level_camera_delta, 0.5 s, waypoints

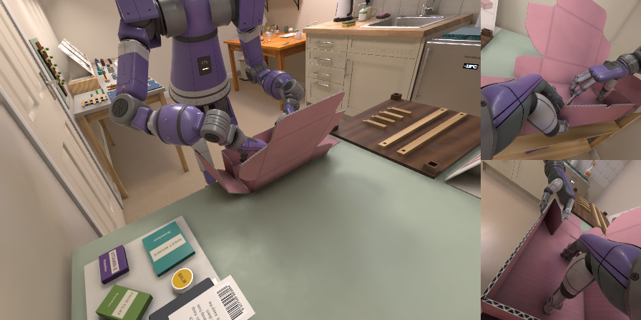R -11 465 633, 3 100 0, 91 -2 42, 94, tips 15 -7 124, 21 101 126, 4 102 125, -13 102 122. L 65 442 770, -72 57 -38, -49 -4 87, 20, tips 15 -30 123, 21 -66 124, 4 -65 124, -12 -66 121. Base. Camera 1261, -8 56 83, 99 14 0

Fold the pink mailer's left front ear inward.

R498510500500500503501t499502500i500500500m498503501r500499500 L496500499500500500480t502490498i500510499m500507500r500507500 B500500500
